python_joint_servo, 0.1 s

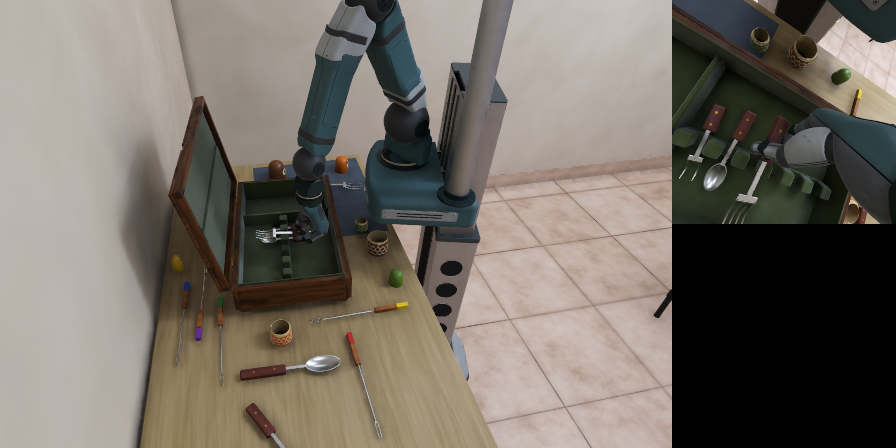R joints -43 19 141 18 -134, 324 197 97, 63 -1 -78, -78 6 -63, 0, tips 52 38 121, 21 50 120, 5 40 64. Torso joints 699. Base. Camera 163 1047 842, 6 -78 -63, -100 -7 0
arm.servo_j([-0.745, 0.335, 2.453, 0.311, -2.342])
arm.gripper.move(0.000)
arm.move_thumb(0.052, 0.038, 0.121)
arm.move_index(0.021, 0.050, 0.120)
arm.move_middle(0.005, 0.040, 0.064)
torso.move(0.699)
base.move(0.000, 0.000, 0.000)

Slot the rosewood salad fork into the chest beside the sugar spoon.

arm.servo_j([-0.743, 0.379, 2.453, 0.268, -2.361])
arm.move_thumb(0.045, 0.046, 0.121)
arm.move_index(0.021, 0.044, 0.117)
arm.move_middle(0.005, 0.040, 0.063)
